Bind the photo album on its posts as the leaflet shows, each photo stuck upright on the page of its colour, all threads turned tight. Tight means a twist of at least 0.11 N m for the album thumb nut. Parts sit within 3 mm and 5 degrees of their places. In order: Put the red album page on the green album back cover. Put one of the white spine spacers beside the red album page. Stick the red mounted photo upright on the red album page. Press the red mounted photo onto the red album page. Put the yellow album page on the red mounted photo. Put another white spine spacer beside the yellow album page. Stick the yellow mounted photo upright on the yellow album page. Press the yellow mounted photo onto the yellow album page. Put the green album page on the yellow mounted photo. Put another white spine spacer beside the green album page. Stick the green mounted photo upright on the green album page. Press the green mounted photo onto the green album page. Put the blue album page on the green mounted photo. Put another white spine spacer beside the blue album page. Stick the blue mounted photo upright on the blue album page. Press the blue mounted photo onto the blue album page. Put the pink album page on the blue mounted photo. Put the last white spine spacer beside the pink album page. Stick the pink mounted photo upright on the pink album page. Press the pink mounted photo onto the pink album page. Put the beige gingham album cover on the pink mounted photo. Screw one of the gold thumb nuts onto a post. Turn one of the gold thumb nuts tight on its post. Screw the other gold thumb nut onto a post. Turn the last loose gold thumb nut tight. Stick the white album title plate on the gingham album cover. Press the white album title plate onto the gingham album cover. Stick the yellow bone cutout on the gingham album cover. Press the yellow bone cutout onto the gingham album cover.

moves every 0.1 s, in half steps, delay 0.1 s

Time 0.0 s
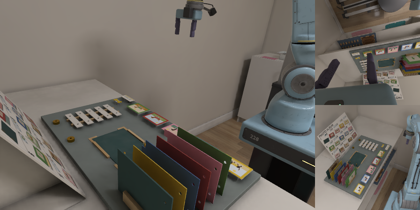C523 R533520478500600500565500424072e601444440

hold
B500497500
B500490500
B500479500
B500469500
B500460499
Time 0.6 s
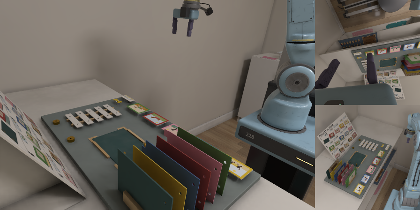C523 R527520484500600500565500424072e596444447

B500452499
B500446499
B500440499
B500438499
B500436500
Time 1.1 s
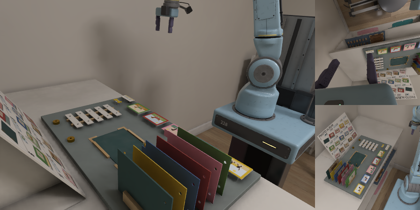C523 R508520507500600500565500424072e576444470

B501436500
B501439499
B500442499
B500447499
B500454499
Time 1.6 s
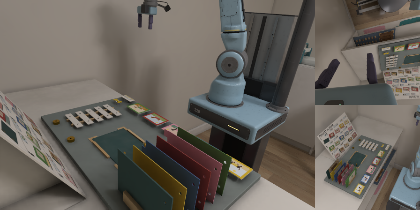C523 R486520533500600500565500424072e554444495

B500462500
B500471500
B500480500
B500490500
hold
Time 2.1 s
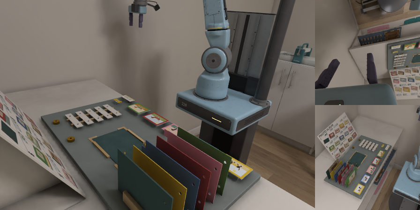C523 R477520544500600500565500424072e545444506

hold
hold
hold
R502506478500506496460
R505514453499512492460
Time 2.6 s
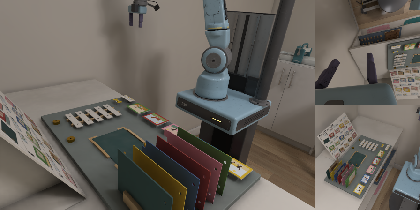C523 R477520542501600500563499423072e545444506

R506520429499518487460
R506524413499524486460
R506528396497528482464
R509530387498530479500
R509532382498530479500
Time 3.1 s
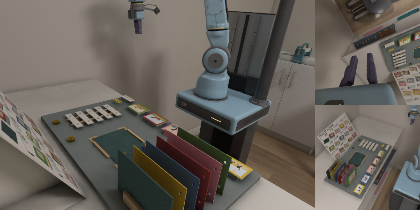C523 R479527517516599497543490410016e544444501

R511532382498532479500
R509532382498532479500
R508532380497532477500
R507530381498532479500
R508530380496532480500
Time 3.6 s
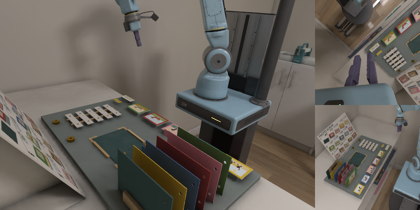C523 R482536484533594489512484402016e535446495

R508532379496532480500
R507532381498532479500
R506530379498532479500
R507530381496532480500
R507532381496532480500
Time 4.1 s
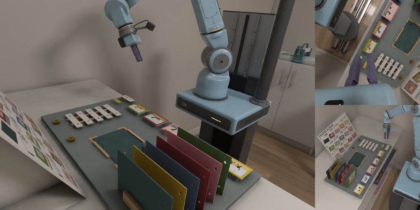C523 R484545451545586475479483404016e523452486

R505530382496532480500
R503530378496532480500
R504530380496532480500
R503530378496532480500e460536454
R504530380497532482500e464538452
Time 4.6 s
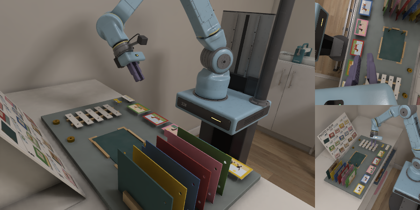C523 R487553417552575459448489415016e511461473

R502530381497532482500
R502532381496532480500
R507538381490528476500
R509544389481522473500
R514550404473516470500
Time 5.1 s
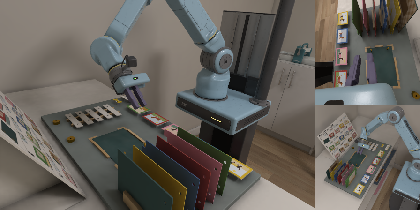C523 R489563385555560441427499431016e501475458

R516552421468508469500
R513540445471504477500
R506526467479502485500
R501512487489502494500
hold
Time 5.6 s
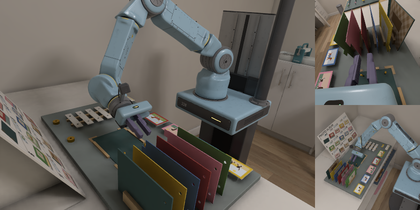C523 R493572372561535429424501435016e489492454

hold
hold
R510506487
R522512474
R532516466
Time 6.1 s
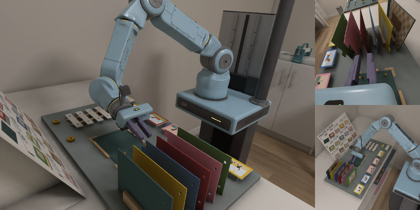C523 R495573369561535429424500435016e489493452

R533516463497500499500
R533516465
R531516470
R527510481
R519508488
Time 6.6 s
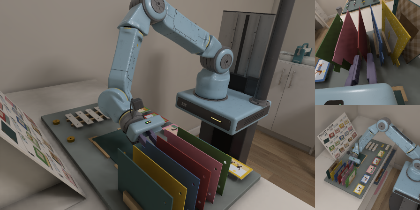C523 R504577361561534429424500435016e491497446

R509504494
hold
hold
R500500500500498500484
hold
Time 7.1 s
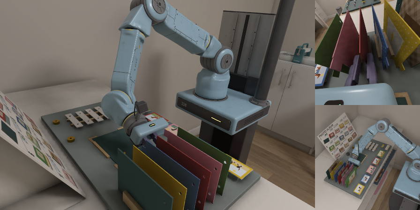C523 R505578360562534429425500434015e491497445

hold
hold
hold
hold
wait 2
R494480507
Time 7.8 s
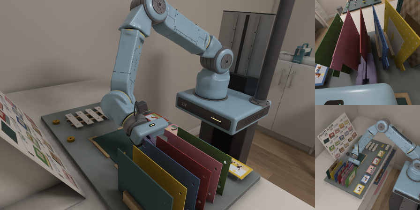C523 R505578360562534429425500434000e491497445

R488460513
R473450530
R459452549
R440466571
R426484585
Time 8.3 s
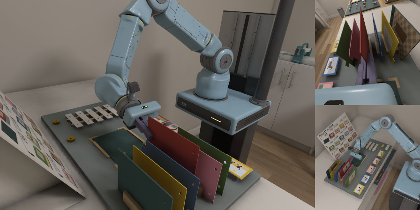C523 R496567371562534429425499434000e491488455

R420492590503500497500
R423494589508500493500
R438500572522502478500
R451508550535504463500
R467510530541504456500
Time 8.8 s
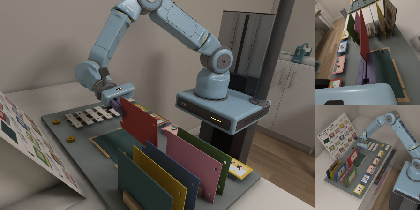C523 R477566392566535433425521437000e485490465

R478512520542504455500
R485512512542504455500
R485512512542504455500
R485512510542504455500
R485510510542504455500
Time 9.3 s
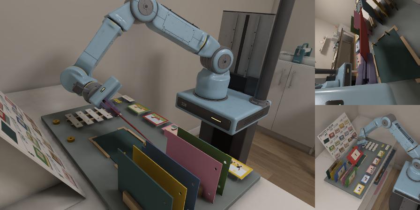C523 R472569396578529444444573460000e482499459

R484510513542504455500
R484510513542504455500
R485510510542504455500
R485510510539502458500
R487518510533502465500
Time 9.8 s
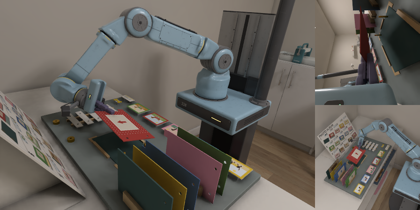C523 R468572400586516451480598498000e478511456

R490526506525502475500
R496532501512502487500
R498530501
R500518500
hold
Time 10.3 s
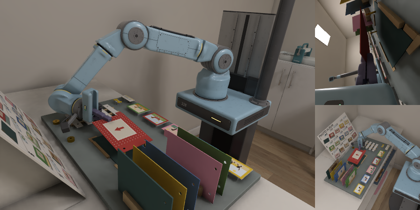C523 R466579400587511451492599509000e476520455

hold
hold
R501502502
R501506502
R501510502
R503512501502500499500
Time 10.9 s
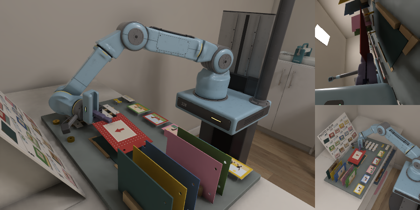C523 R466580401587511451492599509000e476520455

R502510499505500502500
R501506497510500509500
R503504497514500514500
R505504496516500513500
R503504497513500510500
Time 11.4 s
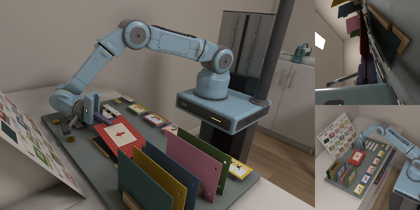C523 R467582400585523453484597519000e479516451

hold
hold
hold
R500500500500500500524
hold
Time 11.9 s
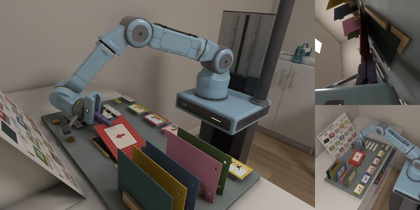C523 R467582400585526454482596521001e480515450

hold
hold
hold
hold
R499504503505498507500
